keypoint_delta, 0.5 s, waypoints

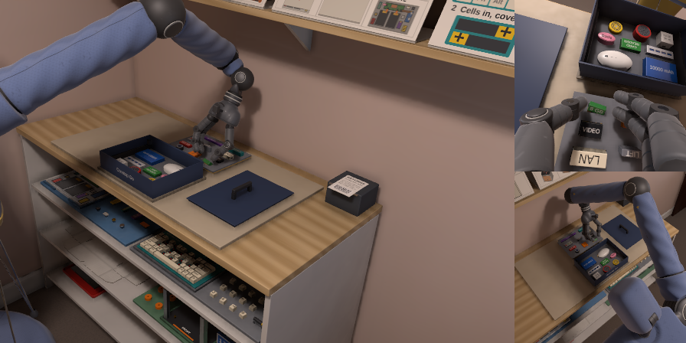R -115 708 1469, -38 86 -34, -81 -14 57, 43, tips 0 -34 177, 15 32 178, -15 32 178. Base. Camera 782, 3 47 88, 100 -7 0

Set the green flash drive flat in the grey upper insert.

R500507499497499503505501497t500504499i500497500m500497499 B500501500
